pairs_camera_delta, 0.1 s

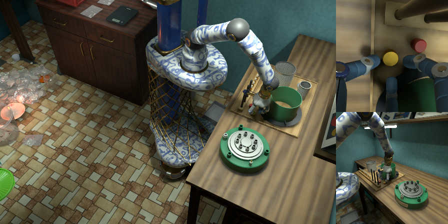R 473 -11 1692, -5 50 86, 81 -49 33, 36, tips 0 -29 147, 23 14 146, -20 11 146. Base. Camera 1340, 0 -65 -76

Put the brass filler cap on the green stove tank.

position x=+0 y=-3 z=-4 rotation rx=-1.3 ry=-6.9 rz=-12.1 grip=+2 thumb thumb_x=+0 thumb_y=+0 thumb_z=+0 index index_x=+1 index_y=+0 index_z=+0 middle middle_x=-3 middle_y=+2 middle_z=+0 | base forward=+0 left=+0 turn_left=+0.0
